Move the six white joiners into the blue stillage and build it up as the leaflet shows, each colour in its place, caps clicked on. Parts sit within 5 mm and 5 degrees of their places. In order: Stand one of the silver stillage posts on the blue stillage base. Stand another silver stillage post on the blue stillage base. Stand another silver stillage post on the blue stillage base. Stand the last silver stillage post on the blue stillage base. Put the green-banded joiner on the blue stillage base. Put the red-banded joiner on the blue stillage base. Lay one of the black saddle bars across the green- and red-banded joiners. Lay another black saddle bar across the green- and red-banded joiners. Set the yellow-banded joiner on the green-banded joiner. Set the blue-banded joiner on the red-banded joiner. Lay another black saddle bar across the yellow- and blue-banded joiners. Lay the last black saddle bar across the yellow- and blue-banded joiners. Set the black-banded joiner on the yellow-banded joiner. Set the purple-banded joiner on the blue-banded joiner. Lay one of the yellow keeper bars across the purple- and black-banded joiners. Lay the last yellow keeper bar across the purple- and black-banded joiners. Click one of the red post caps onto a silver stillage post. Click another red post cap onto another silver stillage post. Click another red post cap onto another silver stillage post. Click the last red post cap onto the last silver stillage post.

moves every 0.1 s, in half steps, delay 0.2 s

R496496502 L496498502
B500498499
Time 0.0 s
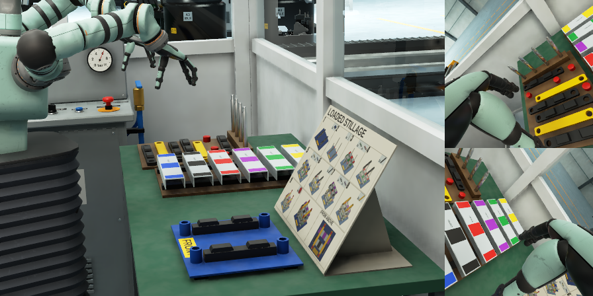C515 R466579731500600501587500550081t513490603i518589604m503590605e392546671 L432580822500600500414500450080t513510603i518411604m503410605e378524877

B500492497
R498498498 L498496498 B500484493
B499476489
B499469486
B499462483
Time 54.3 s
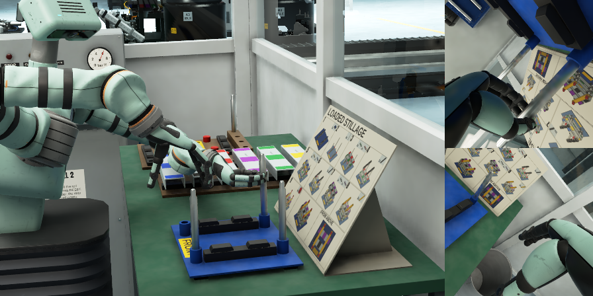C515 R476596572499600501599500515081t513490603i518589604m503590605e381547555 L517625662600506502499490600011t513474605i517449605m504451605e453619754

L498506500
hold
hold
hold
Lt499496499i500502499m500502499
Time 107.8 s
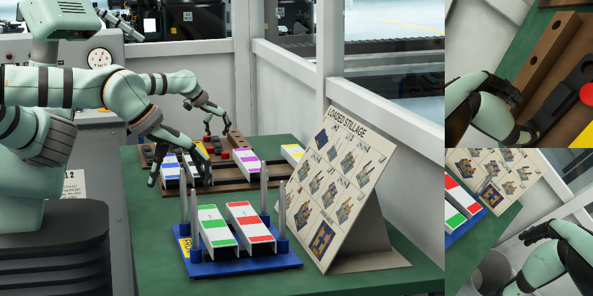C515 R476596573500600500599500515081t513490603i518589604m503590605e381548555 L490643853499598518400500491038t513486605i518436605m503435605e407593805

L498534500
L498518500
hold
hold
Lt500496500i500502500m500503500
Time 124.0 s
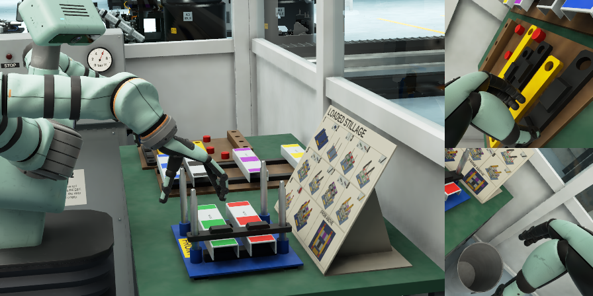C515 R483596551500600500599500516081t513490603i518589604m503590605e389548532 L433646829497599517402500481036t513486605i518437605m503436605e368565776

L498514498
hold
hold
hold
hold
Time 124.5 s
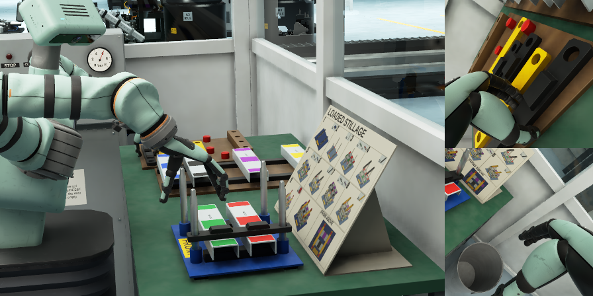C515 R483596551500600500599500516081t513490603i518589604m503590605e389548532 L434652829497599517402500481036t513486605i518436605m503436605e369566777

hold
L498498498
L498498496
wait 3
Lt500494500i500505500m500505500
hold
L500496500t500494500i500505500m500505500
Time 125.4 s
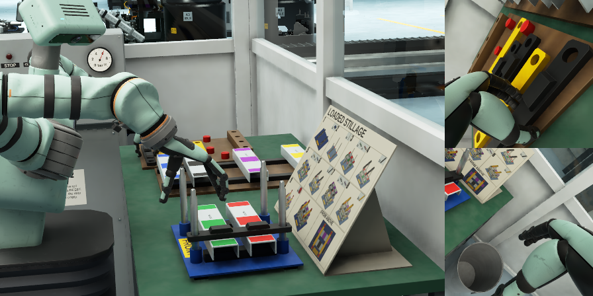C515 R483596551499600500599500516081t513490603i518589604m503590605e389548532 L434652828497599517402500481034t513485605i518437605m503437605e369566777

Lt500495500i500505500m500506500
Lt500496499i500502499m500501499
Lt501489497i500506498m501503498
Lt501482495i499509498m501505498
Lt501482494i499511497
L498480498t501482495m500507498
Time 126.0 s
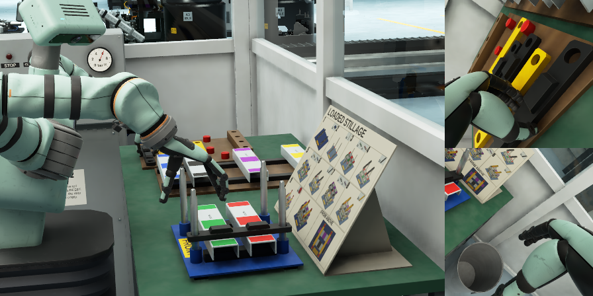C515 R483596551499600500599500516081t513490603i518589604m503590605e389548532 L434652829497599517402500481026t513480605i518441605m503441605e369566777

L498454498i500512497
L505438486500504500500
L519434463500510500500
L530438442500516500500
L542444425500520500500
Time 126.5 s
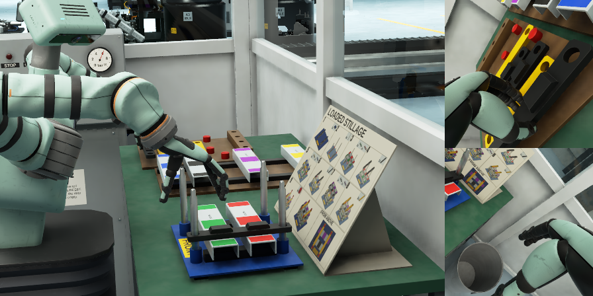C515 R483596551500600500599500516081t513490603i518589604m503590605e389548532 L434644827497599517402500482025t513479604i518442605m504441605e366563776

L548450415500522500500
L548452413498524500500
L548450413498524500500
L548450413498524500500
L548452413498524498500
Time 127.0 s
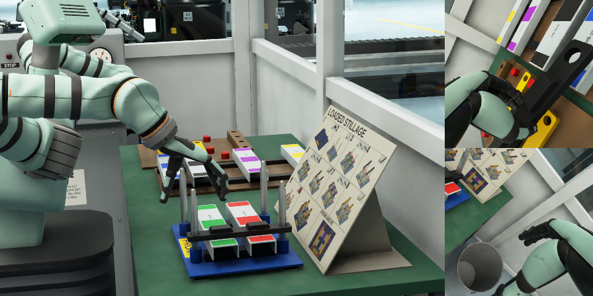C515 R483596551499600500599501516081t513490603i518589604m503590605e389548532 L448629805500598517400500503025t513479604i518442605m504441605e364556771

L548452413498524498500
L548450413498524500500
L550450413500524500500
L548452415500524498500
L548452415498524498500
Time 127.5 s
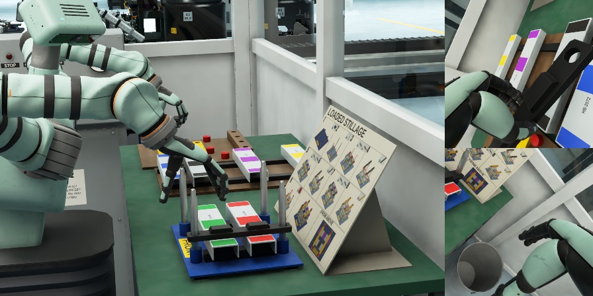C515 R483596551499600500599500516081t513490603i518589604m503590605e389548532 L460617784504598517403500523025t513479604i518442605m504441605e367555772

L546454413498524500500
L545458409498526500500
L541464407498526500500
L537470404498526498500
L531476402500526498500
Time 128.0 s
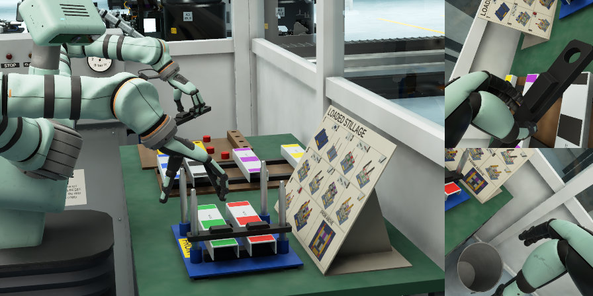C515 R483596551499600500599500516081t513490603i518589604m503590605e389548532 L474605760507598516410500545025t513479604i518442605m504441605e379557777

L527484400500526500500t503483495
L524490395498526500500e580514506
L520498395498528500500e582510498
L516502395500528498500
L514504395498526498500
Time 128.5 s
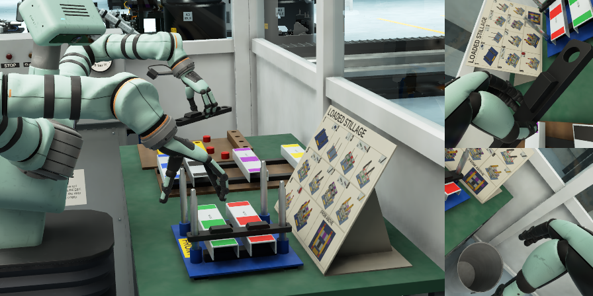C515 R483596551499600500599500516081t513490603i518589604m503590605e389547532 L484600730511599513426500567025t514479604i518442605m504442605e404562780

L514504395498526500500
L514506395498528500500
L514506395498528498500
L514506395498526498500
L514504395500526500500e590508442
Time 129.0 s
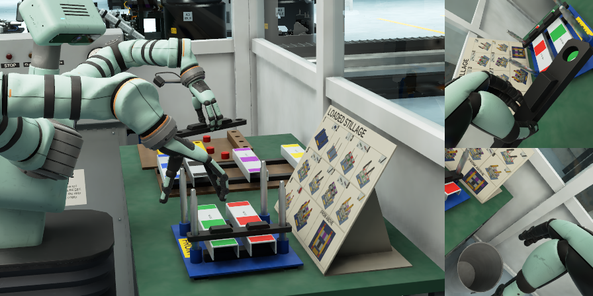C515 R483596551499600500599500516081t513490603i518589604m503590605e389547532 L488602700514599509446500584024t514479604i518442605m504442605e430566773

L512504397500526500500t500482495e583506438
L513506399498526498500e575512435
L513506405498526498500
L510504415498522500500
L509502428498518500500
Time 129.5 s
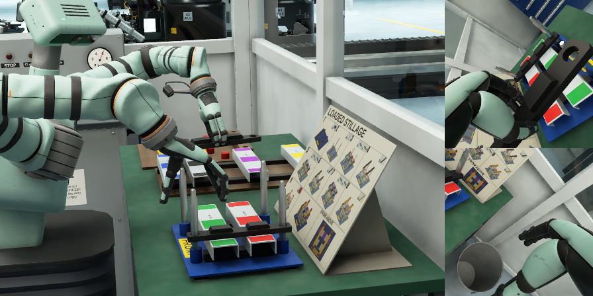C515 R483596551500600500599500516081t513490603i518589604m503590605e388547532 L493605671516599506469499595024t513479604i518442605m504442605e452569755

L505500452498512498500
L501498482
hold
hold
hold
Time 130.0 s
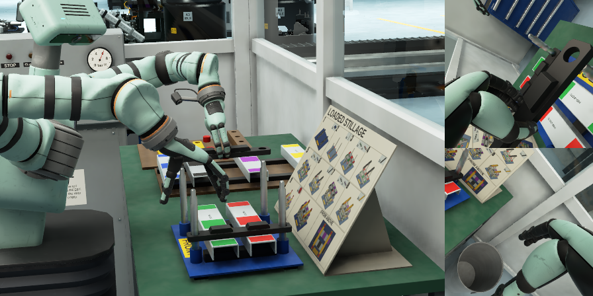C515 R483596551499600501599500516081t513490603i518589604m503590605e388547532 L495606657517599504480500598024t513479604i518442605m504442605e459570747

hold
hold
L498498504
hold
hold
